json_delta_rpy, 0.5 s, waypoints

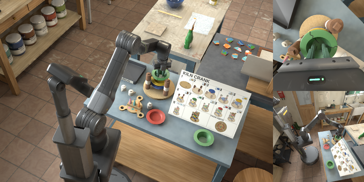R 633 -277 135, 0 0 -100, 40 -92 0, 23. Base. Camera -767 -372 1531, 65 12 -75, 21 -98 3

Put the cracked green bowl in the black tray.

{"arm": {"position": {"x": 0.2, "y": 0.2, "z": -2.7}, "rotation": {"roll": 0.0, "pitch": -0.1, "yaw": -0.5}, "grip": 0.34}, "base": {"forward": 0.0, "left": -0.1, "turn_left": 0.0}}
